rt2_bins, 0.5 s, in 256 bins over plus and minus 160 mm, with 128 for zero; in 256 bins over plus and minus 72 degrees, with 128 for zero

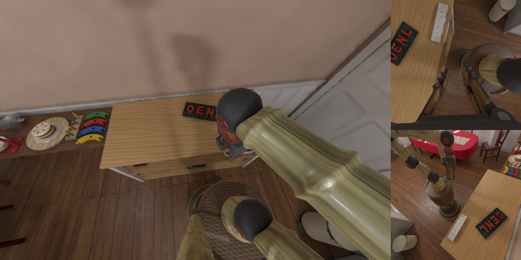R 230 113 1262, 11 -17 -98, -79 -61 1, 33. Base. Camera 34 206 1727, 48 10 -87, 21 -98 0

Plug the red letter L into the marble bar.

0 226 142 73 119 145 144 192 128 128 128
